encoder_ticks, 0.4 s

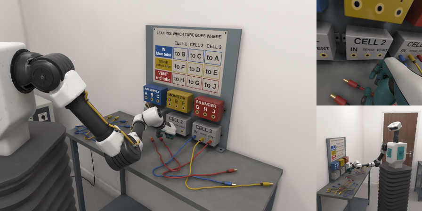R joints 0 34 90 6 -56 79, 475 -493 42, 36 19 -92, 46 -89 0, 10, tips 18 29 106, 18 65 108, 6 44 74, -10 40 66, -21 39 59. Torso joints 442. Base. Camera -624 -532 636, 93 6 -36, 7 -100 1
2053,2437,3071,2120,1409,2951,10,18,29,106,18,65,108,6,44,74,-10,40,66,-21,39,59,442,0,0,2048

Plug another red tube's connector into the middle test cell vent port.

2063,2420,3059,2098,1409,2955,10,18,29,106,17,65,108,6,44,74,-10,40,66,-21,39,59,442,0,0,2048
